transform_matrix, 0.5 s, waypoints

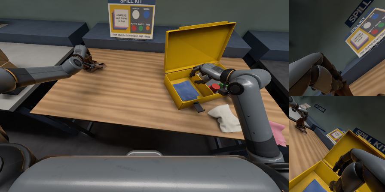R 506 -277 181, 36 20 -91, 80 43 41, 23, tips 17 27 123, 25 67 125, 6 66 124, -13 40 67. L 766 406 163, 70 17 -69, -70 -2 -72, 0, tips 16 -37 124, 24 -50 125, 6 -47 125, -14 -42 56. Base. Head 0 55. Camera 123 0 559, 57 0 -82, 0 -100 0
right matrix: -0.478 0.800 0.364 0.506 0.879 0.434 0.199 -0.277 0.002 0.415 -0.910 0.181; gripper: 0.023; thumb: 0.017 0.027 0.123; index: 0.025 0.067 0.125; middle: 0.006 0.066 0.124; ring: -0.013 0.040 0.067
left matrix: 0.142 -0.698 0.702 0.766 -0.984 -0.025 0.174 0.406 -0.104 -0.716 -0.691 0.163; gripper: 0.000; thumb: 0.016 -0.037 0.124; index: 0.024 -0.050 0.125; middle: 0.006 -0.047 0.125; ring: -0.014 -0.042 0.056
base: 0.000 0.000 0.000
head: 0.001 0.961

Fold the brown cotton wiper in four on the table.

right matrix: -0.477 0.800 0.364 0.506 0.879 0.434 0.199 -0.277 0.001 0.415 -0.910 0.181; thumb: 0.017 0.026 0.124
left matrix: 0.114 -0.703 0.702 0.749 -0.992 -0.049 0.112 0.386 -0.045 -0.710 -0.703 0.242; thumb: 0.019 -0.057 0.117; index: 0.023 -0.041 0.121; middle: 0.006 -0.040 0.121; ring: -0.013 -0.042 0.057
